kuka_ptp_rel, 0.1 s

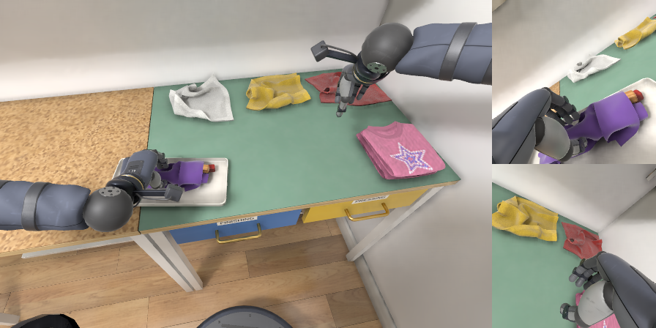R joints 112 37 -118 96 -111 61 -103, 633 -189 961, 0 0 -100, 99 -17 0, 36, tips 15 21 125, 21 72 125, 4 72 126, -13 73 122, -28 75 109. L joints 81 68 -118 138 -4 -74 112, 462 249 848, 39 -2 -92, -91 -19 -38, 30, tips 15 -24 125, 21 -69 126, 4 -69 125, -12 -70 121, -28 -72 109. Torso joints 639. Base. Head 5 52. Camera 125 6 1343, 61 5 -79, 9 -100 0

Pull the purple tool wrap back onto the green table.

R: GRIP(36.4)
L: PTP_REL {A1 2.30, A2 1.89, A3 0.43, A4 0.28, A5 4.45, A6 2.92, A7 -4.16}
L: GRIP(30.1)
